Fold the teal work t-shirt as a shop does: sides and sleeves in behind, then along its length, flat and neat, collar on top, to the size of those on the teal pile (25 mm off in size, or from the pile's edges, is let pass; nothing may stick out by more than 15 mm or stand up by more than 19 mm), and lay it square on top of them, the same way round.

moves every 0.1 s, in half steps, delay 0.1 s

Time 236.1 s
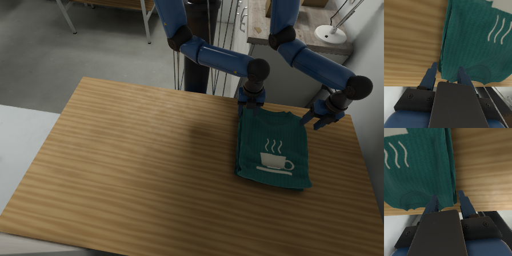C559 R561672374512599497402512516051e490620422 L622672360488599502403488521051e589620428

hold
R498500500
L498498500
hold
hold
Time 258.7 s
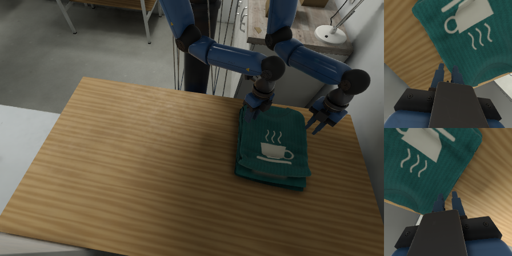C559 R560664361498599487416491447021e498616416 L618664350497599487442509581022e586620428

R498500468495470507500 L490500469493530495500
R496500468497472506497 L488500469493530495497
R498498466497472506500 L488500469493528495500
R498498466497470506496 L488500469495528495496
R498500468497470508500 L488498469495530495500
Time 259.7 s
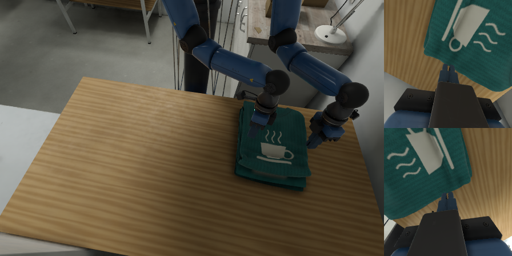C559 R559664342494597478460478411003e503611408 L612664332496598478496522598003e586617419

R499504474497478504500 L491502475496522497500
R499502478499480504500 L494502481496518497500
R500500484499486504500 L494502485496514497500
R499502490498490502500 L495502489498510498500
hold
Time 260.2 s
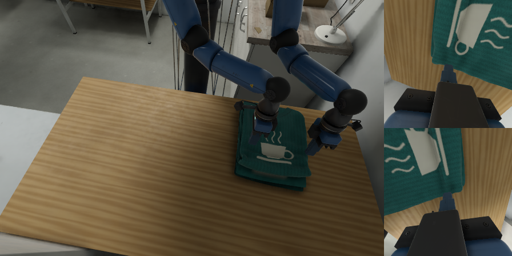C559 R559665335495597475480474406000e504609405 L610665326496597475516526595000e586615416

L500498500500502500500
hold
hold
R499508496 L499510496
R497520490 L499522490
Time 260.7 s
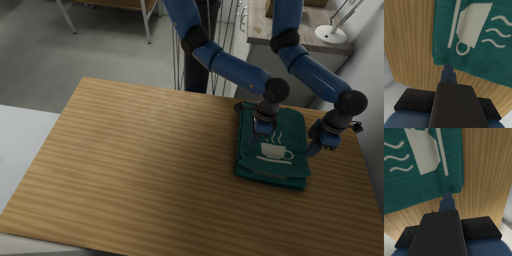C559 R559665335495597474482474405000e504609405 L609665325495597475518526595000e587615415

R496532486 L498532486
R496538484 L498536484
R496538482498500500500 L496538482498500500500
R496536484496500501500 L496538484496500501500
R497536488 L497536490
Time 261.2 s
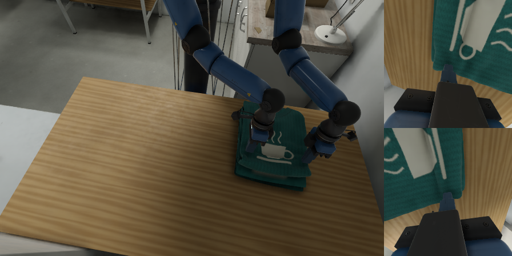C559 R558674331495596474482473405000e505607402 L609674321495597474518526595000e587613412

R499532492 L499530492
R499524494 L499524494
R499520496 L500520498
R500516498 L500516500
R500512500 L500512500
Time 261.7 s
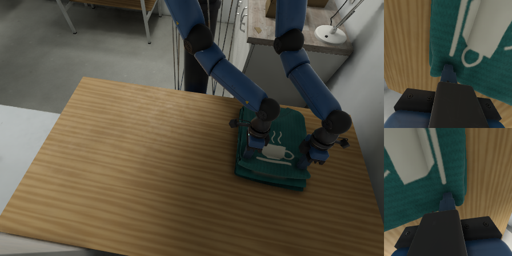C559 R558682329495596473482472406000e506605400 L608682319495596473518527594000e587612410

R498510500 L500508500
R498508500 L500506500
L500506500
hold
hold
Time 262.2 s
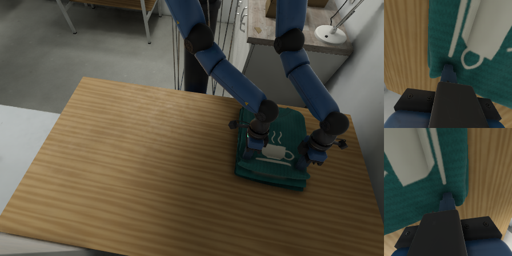C559 R558684329495596472482472406000e507604399 L608684319495596473518528594000e588612409

R500504498 L500504498500500500500
R499504496498500500500 L499504496498500500500
R497504494 L497504494
R497504492496500501500 L497504492496500501500
R496504486496500502500 L498504488
R496504486496500502500 L498504486496500502500
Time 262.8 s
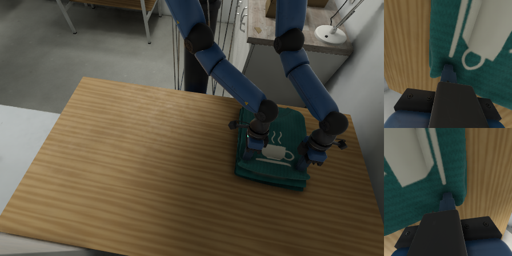C559 R558684328495595470482470406000e507604399 L608684318495595471518530594000e588612409

R496502484496500501500 L496502484494500503500
R496504486496500501500 L498502486494500501500
R497504488494500501500 L496504486496500501500
R497502488 L497502488496500501500
hold
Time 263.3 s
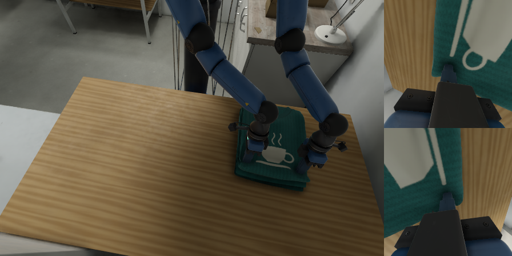C559 R557684325494594467482466408000e507604398 L608684315494594467518533593000e588611408

R497504494 L499504496
hold
hold
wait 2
R498504496498500502500 L499502494
R497502492 L499502492498500500500
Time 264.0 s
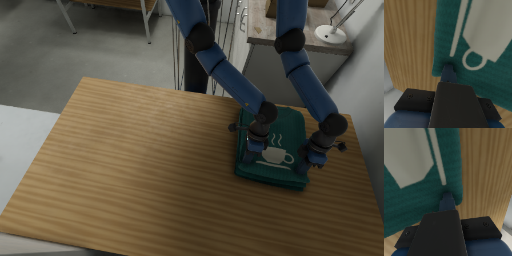C559 R557684324494594466482466408000e507603398 L608684315494594466518534592000e588611408

R497502490496500501500 L499502490
R497502488 L497502490496500502500
R497502488496500501500 L497502488
R496502486496500501500 L497502488496500501500
R497502488496500501500 L496502486494500501500
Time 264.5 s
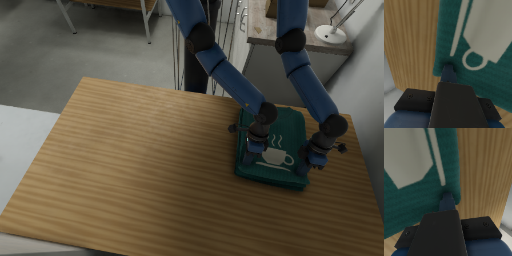C559 R556684322493593464482463409000e508603398 L607684313493593464518536592000e588610407

R497502488496500501500 L497502488
L499502494498500500500
L499502496
hold
hold
